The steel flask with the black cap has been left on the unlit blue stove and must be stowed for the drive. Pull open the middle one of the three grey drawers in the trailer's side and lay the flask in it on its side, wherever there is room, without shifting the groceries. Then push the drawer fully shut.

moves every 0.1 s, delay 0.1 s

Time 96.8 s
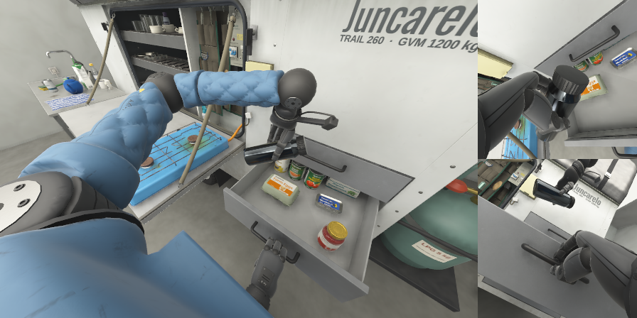C542 R527640302537558573537419545000t517538622i524554623m506551623r487551620e561622206 L533583345474596493466484407052t518487624i527420625m506417624r485421621e461534348 E538542

L525539471509505512500t503458488r500508499e556494487
L524540472509505513500e560496481
L522539473509504513500e559504477
L520538475508503513500e555514474
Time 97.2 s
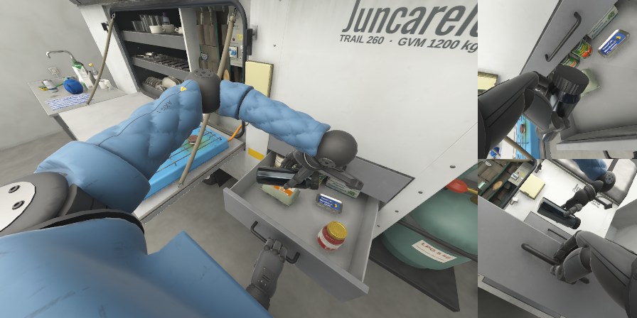C542 R527640302537558573537419545000t517538622i524554623m506551623r487551620e560622206 L542601334456589508462490408052t518487624i527420625m506417624r485421621e487533340 E538542

L516532479507503510500
L512523483506503507500
R499495498 L507513489503502505500
L503504495
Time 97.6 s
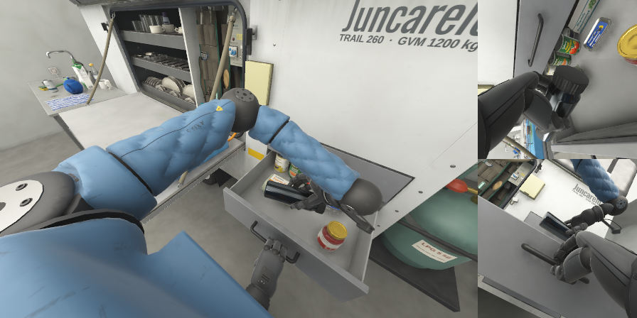C542 R527640302537558573537419545000t517538622i524554623m506551623r487551620e560622206 L548613327445582517460492409052t518487624i527420625m506417624r485421621e501540331 E538542

hold
hold
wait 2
Lt502458488m500513498
L499498500
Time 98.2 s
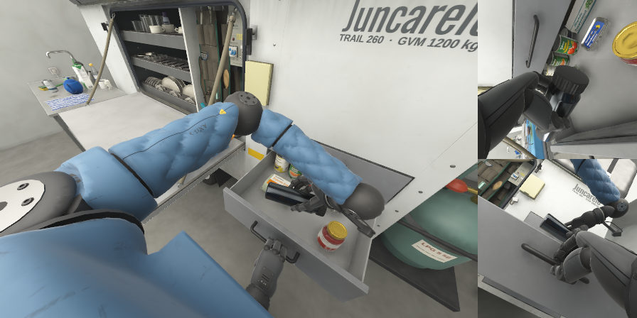C542 R527640302537558573537419545000t517538622i524554623m506551623r487551620e560622206 L548613327445582517460492409052t518487624i527420625m506417624r485421621e501540331 E538542

hold
hold
L500500498
Rt507537479i499485493m500496498r500493496 L501510498501500501500
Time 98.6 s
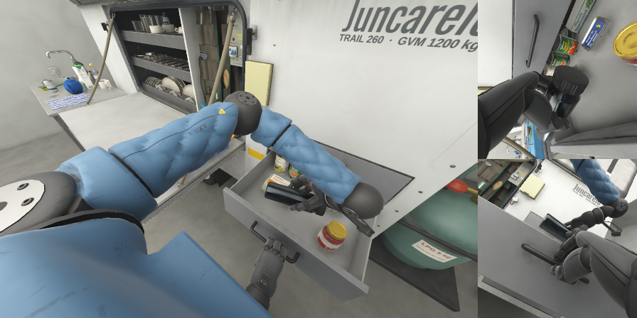C542 R527640302537558573537419545000t517538622i524554623m506551623r487551620e560622206 L548613327445582517460492409052t517487623i527420625m506417625r485421621e501540331 E538542

L502522498
L502534498501500501500
Rr500494497 L501540499e510526490
L500544498e507527490
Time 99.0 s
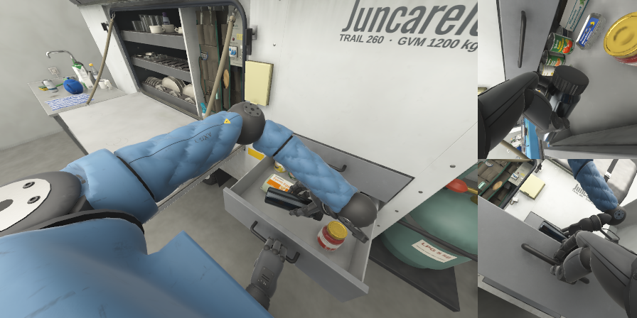C542 R527640302537558573537419545000t517538622i524554623m506551623r487550619e560622206 L549626327444581518460492409052t517487623i527420625m506417625r485420621e504550328 E538542

L500544498
L500540499e501535490
L500534499e496538492
L499526498e495532493
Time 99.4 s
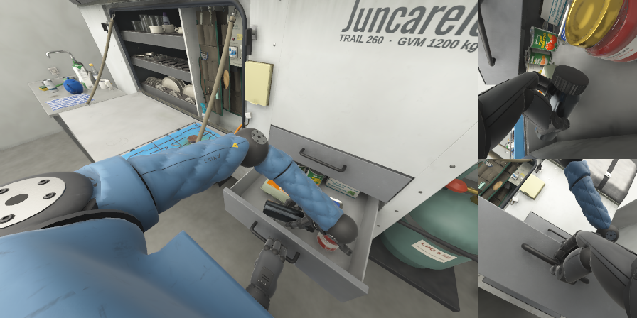C542 R527640302537558573537419545000t517538622i524554623m506551623r487550620e560622206 L549645327443581518460492409052t517487623i527420625m506417625r485420621e505565324 E538542

L499518499e497521494
L500512500e499512495
Rt506536480i499482491m500492495r500497499 L500509498e499511495
L500504498
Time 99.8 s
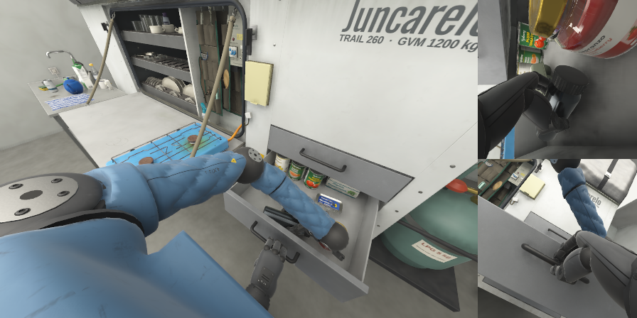C542 R527640302537558573537419545000t517538622i524554623m506551623r487551620e560621206 L549654327444581518460492409052t517487623i527420625m506417625r485420621e504572322 E538542

L499500499
hold
hold
L500498499
hold
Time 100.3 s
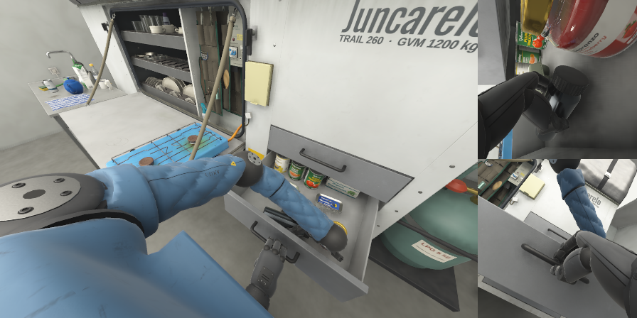C542 R527640302537558573537419545000t516538622i524554623m506550623r487551620e560622207 L549655328444581518460492409052t516487623i527420625m506417625r484420621e503573322 E538542

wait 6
Lt504460489i498525494r500508499
Lt502480497i499512498m500506499r500504500
Lt500501500i500500501m500500501r500499500
Li500499500m500499500
Lt500501500i500498500m500498500r500498500
Lt500501500i500498500m500498500r500498500
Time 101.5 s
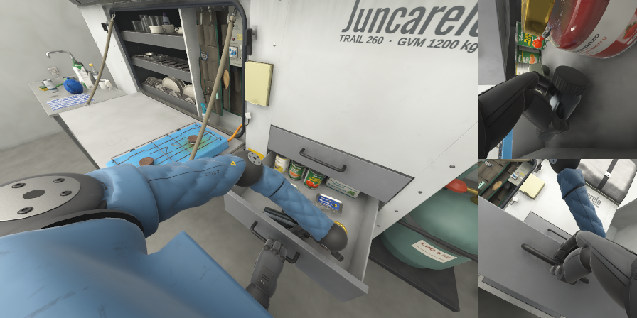C542 R527640302537558573537419545000t516538622i524554623m506550623r487551620e560622207 L549655327444581518460492409057t516490623i527419625m506415625r484419621e503572322 E538542

Lt500502500i500497500m500497500r500497500
Lt500509500i501492500m500492500r499492500
Lt500510500i501491500m500490500r499490500
Lt500507500m500494500r499493500
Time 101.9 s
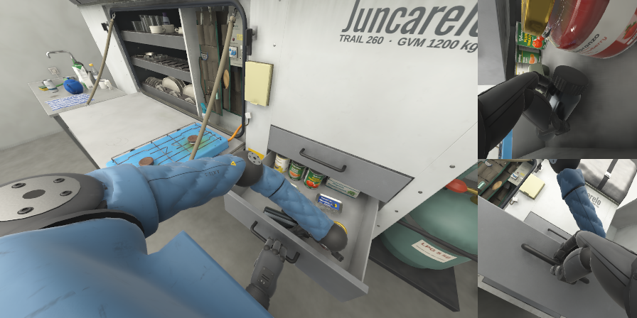C542 R527640302537558573537419545000t516538622i524554623m506550623r487551620e560622207 L549655327444581518460492409068t516495624i527413625m506409625r484413621e503572322 E538542

Lt500502500m500499499
L499493499m500503499
L499484498t501499500
L499471498
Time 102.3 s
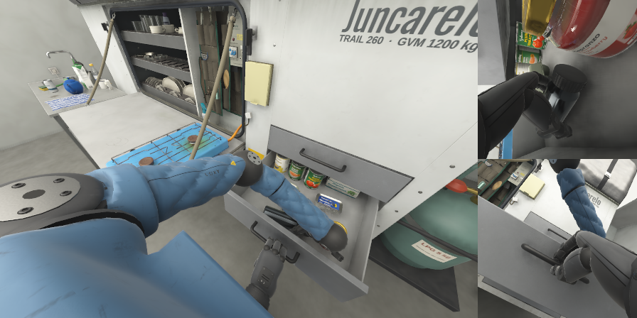C542 R527640302537558573537419545000t516538622i524554623m506550623r487551620e560622207 L549653328444581518460493409076t516499624i528408625m506407624r483408621e503571323 E538542

L499459499
L499451499e498472513
L498448499500500501500e498469512
L494447502e493470514
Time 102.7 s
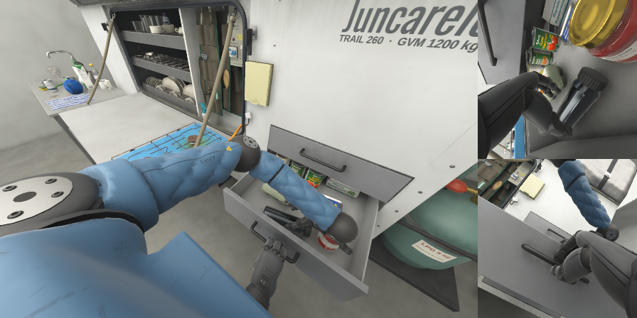C542 R527640302537558573537419545000t516538622i524554623m506550623r487551620e560621206 L549635327444581518460493409075t517499624i528408625m506408624r483408621e501559329 E538542

L488448506e490463515
L481452510e487451515
L477456512e482452514
L477463511e479461512
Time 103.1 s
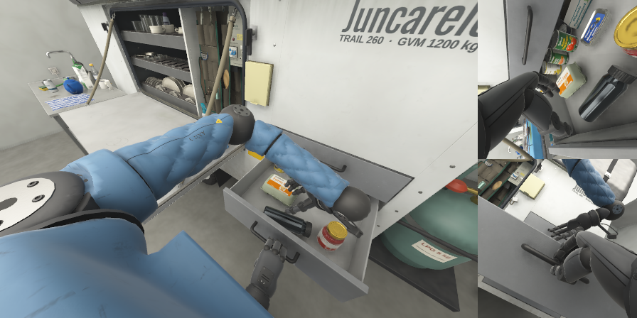C542 R527640302537558573537419545000t516538622i524554623m506550623r487551620e560621206 L542613331444581518459493409075t517499624i528408625m506408624r483408621e494540336 E538542

L481471509e484463506
L488482506e492473501
L496491501
hold
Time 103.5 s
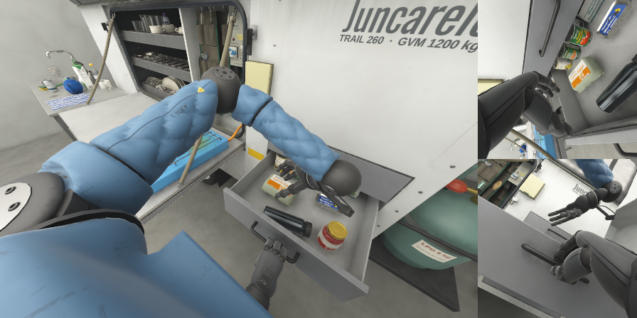C542 R527640302538558573537419545000t516538622i524554623m506550623r487551620e560621207 L536603335444581518460492409075t517499624i528408625m506408624r483408621e490529338 E538542

hold
hold
hold
R503495501t504527488i499487494m500495497r500497499
R506495506t501508497i500496498m500498499r500499500
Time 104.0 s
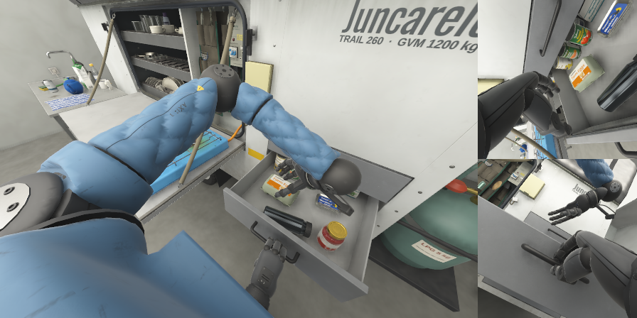C542 R527640302537558573537419545000t516538622i524554623m506550623r487551620e560621207 L536603335444581518460492409075t517499624i528408625m506408624r483408621e490529338 E538542

R511495512t500499500i500501500m500501500r500501500
R515496516i500502500m500502500r500502500
R517498518499500501500t501501499i500503500m500503500r500503500
R519500520i500504500m500503500r500504500
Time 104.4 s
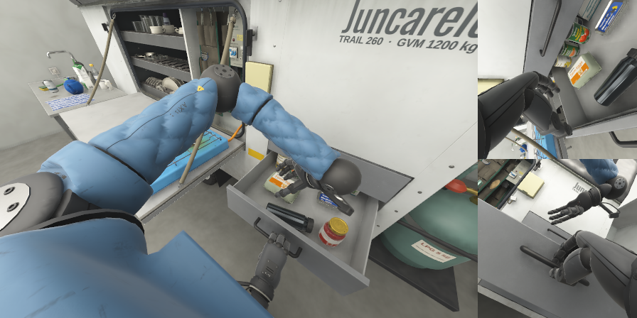C542 R532639308537557573538419545005t515531624i524555623m506551623r487552620e563620210 L536603335444581518460492409075t517499624i528408625m506408624r483408621e490529338 E538542

R520501521t501500499i501507501m500509501r499509500
R520501521498500500500t501494500i501514502m500515502r499515501e510495514
R519500521t501491500m500515502e510495515 L499498499
R519500521t501492500m500514502r499511501e508495514
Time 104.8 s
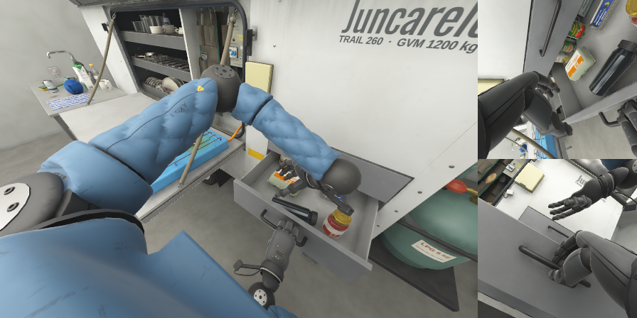C542 R540639318537559572538420546018t516527623i525565624m506559623r486562620e567618216 L536603335443581518460492409075t517499624i528408625m506408624r483408621e490529338 E538542

R520500522499500501500t500497500m500513502r499508500e507494513
R519500521i500501500m500510501r500503500e507493513
R519499521t500501500m500509501
R519500521m500507501
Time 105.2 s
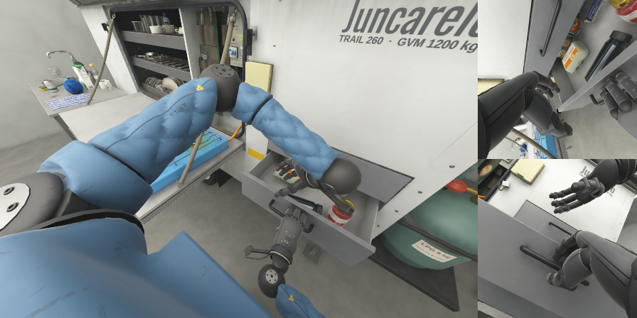C542 R548639328536560572539420546032t517522623i526570625m506571624r485571621e569616222 L536603335444581518460492409075t517499624i528408625m506408624r483408621e490529338 E538542

R519499521499500501500
R519499521
R519499521m500504501
R519499521499500500500m500503501
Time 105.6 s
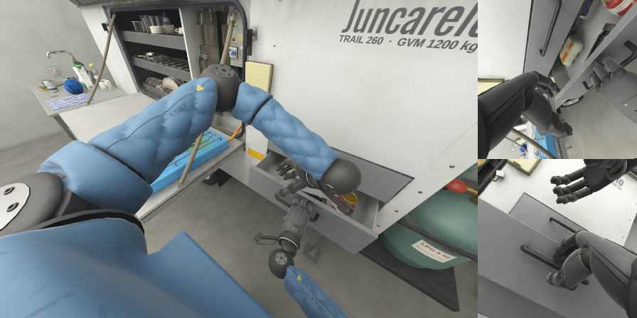C542 R556639338536560571539421547033t517522623i526570625m506573624r485571621e570613227 L536603335444581518460492409075t517499624i528408625m506408624r483408621e490529338 E538542

R519499521m500502501
R519499521499500501500
R518499521m500500501e505486520
R518499521e508482524
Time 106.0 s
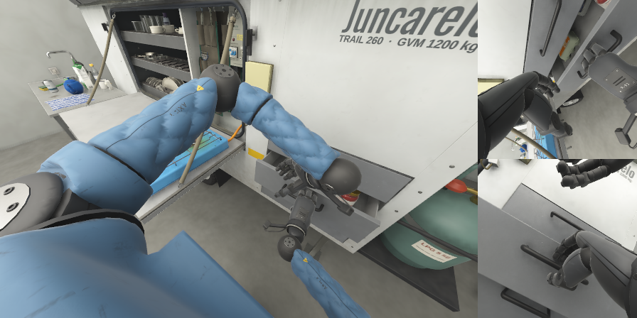C542 R565639348536561570540422548033t517522623i526570625m506574625r485571621e572608235 L536603335444581518460492409075t517499624i528408625m506408624r483408621e490529338 E538542

R518499521499500501500m500499500e508479525
R518499520m500499500e505478525
R517499518e501480521
R514499516m500499500
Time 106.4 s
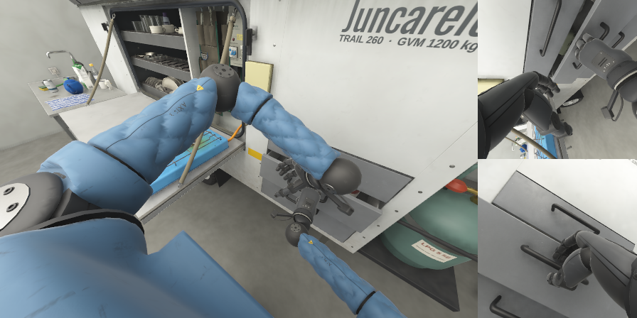C542 R572639357536562570540422548032t517522623i526570625m506572625r485571621e574599245 L536603335444581518460492409075t517499624i528408625m506408624r483408621e490529338 E538542

R511499513
R509498510
R508498508499500501500
R507498506
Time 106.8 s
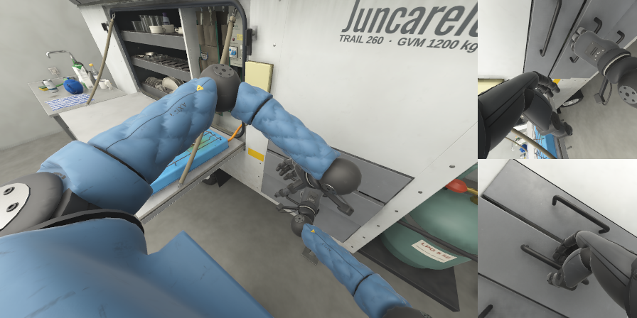C542 R577639363535562570541423549031t517522623i526570625m506570625r485571621e571596249 L536603335444581518460492409075t517499624i528408625m506408624r483408621e490529338 E538542

R506499506m500501500
R504498505
hold
Rm500506501
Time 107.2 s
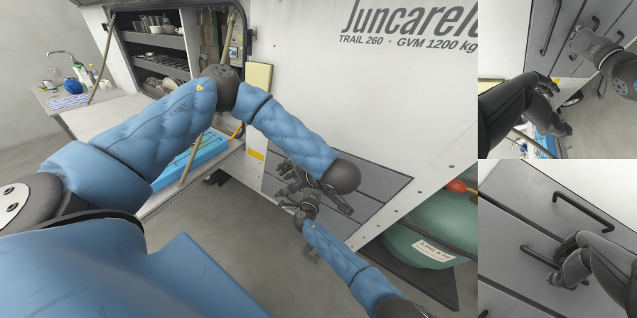C542 R579639365535562570541423548029t517522623i526570625m506566623r485570621e569594252 L536602335444581518460492409075t517499624i528408625m506408624r483408621e490529338 E538542

R503500502m500507502
Rm500509502
Rm500510503r500502501
Rm500511503r500503501
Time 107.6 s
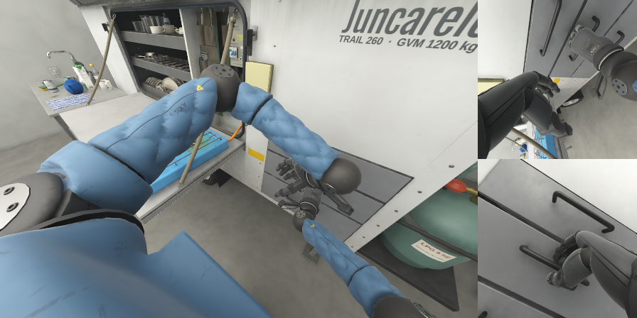C542 R579639365536562570541422548029t517522623i526570625m506566623r485569621e568594252 L536603335444581518460492409075t517499624i528408625m506408624r483408621e490529338 E538542

R501498499t500495500i501505500m500517502r499508500
R498493494t500490500i501511500m500524502r499511500
R494486487m500526501r499513500
R489482479m500522500r499508500
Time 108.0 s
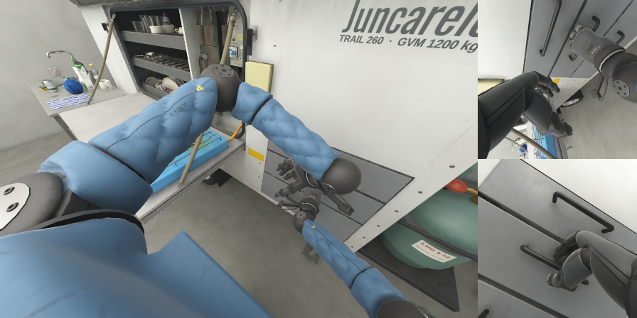C542 R578637363535563569541423549045t517516623i526577625m506579625r485578621e573596247 L536603335443581518460492409075t517499624i528408625m506408624r483408621e490529338 E538542

R483480473500499500500m500509499r500502500e524508480
R476480469m500493500r500498500e519508481
R473482469501500499500m500488500e511509483
R473484471501500498500m500489500e505509486
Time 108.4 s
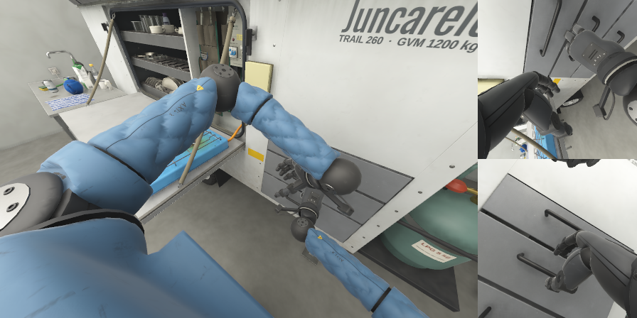C542 R570629352535563570541423549056t517512623i527581625m506589625r484582621e582601239 L535603335444581518460492409075t517499624i528408625m506408624r483408621e490529338 E538542

R475486475e502508489 L500499500
R480488480501500499500e500506492
R486492486e499504495
R493496493501500500500e499501499
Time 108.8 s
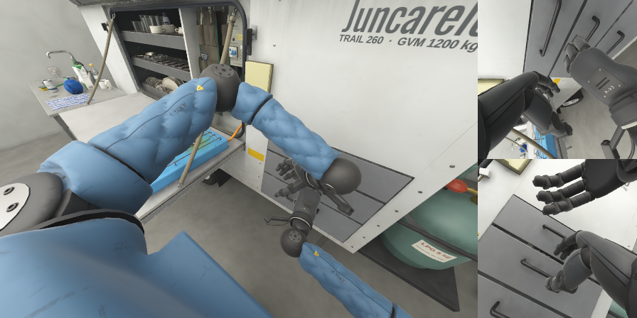C542 R560624342536561571539421548052t517512623i527581625m506581624r484581621e582603235 L536603335443581518460492409075t517499624i528408625m506408624r483408621e490529338 E538542

hold
hold
hold
hold
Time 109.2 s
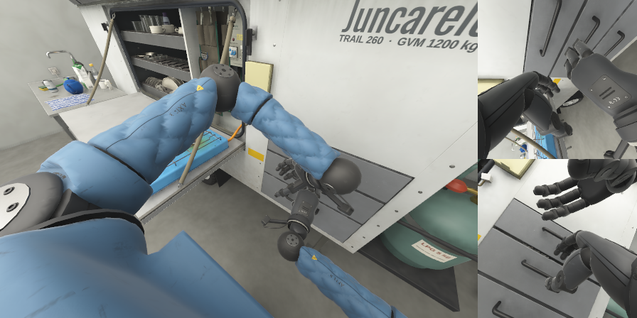C542 R559624341536561571540421547052t517512623i527581625m506581624r484581621e582603235 L536603335444581518460492409075t517499624i528408625m506408624r483408621e490529338 E538542

hold
R499498499
hold
hold
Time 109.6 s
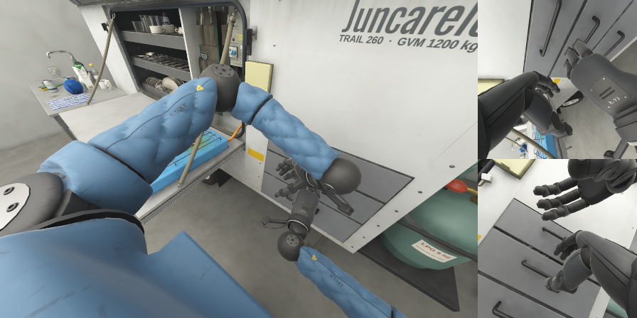C542 R559624341536561571540421547052t517512623i527581625m506581624r484581621e582603235 L536603335443581518460492409075t517499624i528408625m506408624r483408621e490529338 E538542

hold
hold
hold
hold
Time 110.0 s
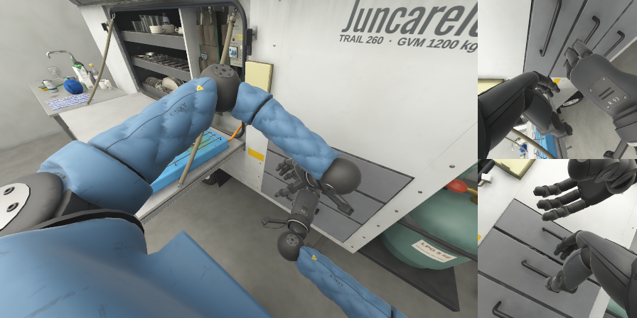C542 R559624341536561571540421547052t517512623i527581625m506581624r484581621e582603235 L536603335444581518460492409075t517499624i528408625m506408624r483408621e490529338 E538542

hold
hold
hold
hold
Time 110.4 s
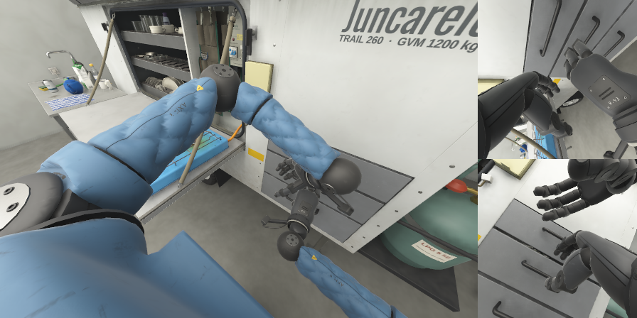C542 R559624341536561571540421547052t517512623i527581625m506581624r484581621e582603235 L536603335444581518460492409075t517499624i528408625m506408624r483408621e490529338 E538542

hold
hold
hold
hold
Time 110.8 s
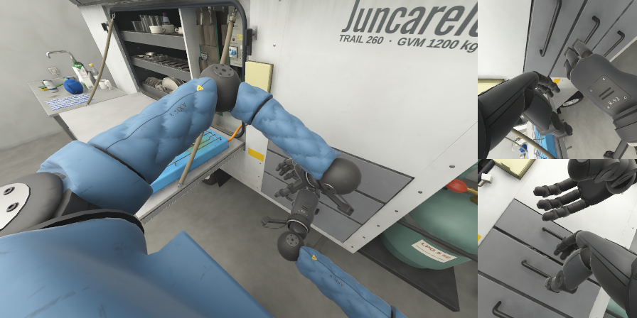C542 R559624341536561571540421547052t517512623i527581625m506581624r484581621e582603235 L536603335444581518460492409075t517499624i528408625m506408624r483408621e490529338 E538542

done
